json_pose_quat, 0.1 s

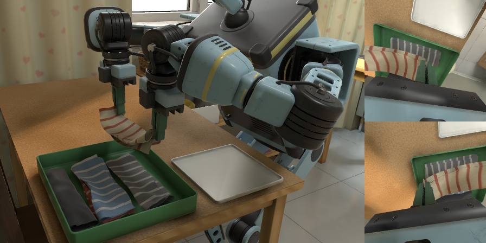R 509 -42 151, 0 7 -100, 3 100 7, 4. L 506 134 150, -1 -8 -100, 4 100 -8, 3. Base. Camera 933 747 506, -58 -71 -40, -79 61 5
{"right": {"position": [0.509, -0.042, 0.151], "rotation": [0.001, 0.016, 0.999, 0.037], "gripper": 0.004}, "left": {"position": [0.506, 0.134, 0.150], "rotation": [0.006, -0.018, -0.999, 0.039], "gripper": 0.003}, "base": [0.000, 0.000, 0.000]}

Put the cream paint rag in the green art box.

{"right": {"position": [0.518, -0.026, 0.149], "rotation": [0.002, 0.042, 0.998, 0.037], "gripper": 0.001}, "left": {"position": [0.524, 0.149, 0.148], "rotation": [0.007, -0.044, -0.998, 0.039], "gripper": 0.002}}
